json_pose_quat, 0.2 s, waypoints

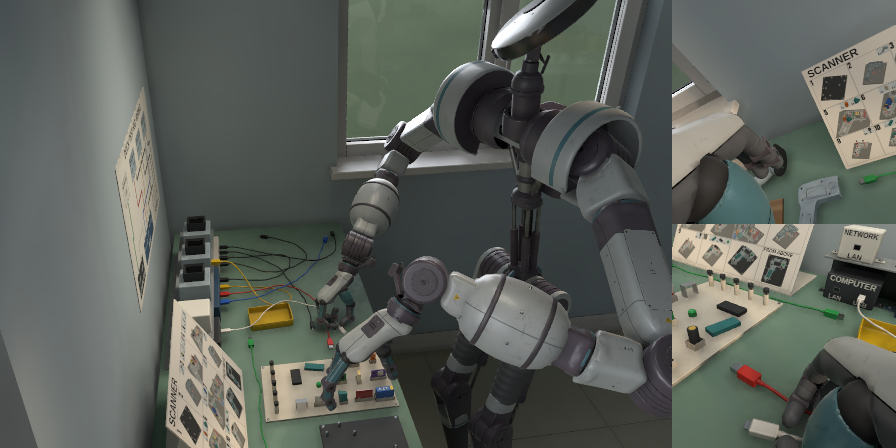R 367 -270 719, -1 41 -91, 100 -7 -4, 2, tips 24 42 133, 27 74 135, 9 54 93. L 604 273 1052, 0 0 -100, -100 0 0, 119, tips 21 13 152, 30 -130 154, 6 -130 154. Base. Camera 1069 1058 1911, -40 -78 -49, -89 46 1
{"right": {"position": [0.367, -0.270, 0.719], "rotation": [0.159, -0.719, -0.662, -0.139], "gripper": 0.002, "thumb": [0.024, 0.042, 0.133], "index": [0.027, 0.074, 0.135], "middle": [0.009, 0.054, 0.093]}, "left": {"position": [0.604, 0.273, 1.052], "rotation": [0.000, 0.707, -0.707, 0.000], "gripper": 0.119, "thumb": [0.021, 0.013, 0.152], "index": [0.030, -0.130, 0.154], "middle": [0.006, -0.130, 0.154]}, "base": [0.000, 0.000, 0.000]}

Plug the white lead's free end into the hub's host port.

{"right": {"position": [0.367, -0.270, 0.718], "rotation": [0.160, -0.719, -0.662, -0.138], "gripper": 0.015, "thumb": [0.023, 0.033, 0.134], "index": [0.025, 0.084, 0.136], "middle": [0.008, 0.054, 0.093]}}
